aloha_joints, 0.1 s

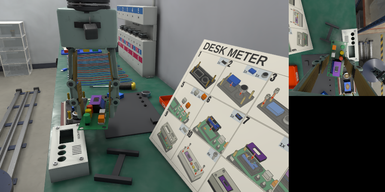R joints -13 45 92 1 44 65, 848 185 96, -2 1 -100, -80 -60 1, 67. Torso joints 146. Base. Camera 1214 -178 346, -48 79 -40, 85 52 1
[-0.218, 0.791, 1.606, 0.016, 0.766, 1.135, 0.38, 0.146, 0.000, 0.000, 0.000]

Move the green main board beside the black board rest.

[-0.186, 0.839, 1.497, 0.004, 0.809, 1.181, 0.36, 0.146, 0.000, 0.000, 0.000]
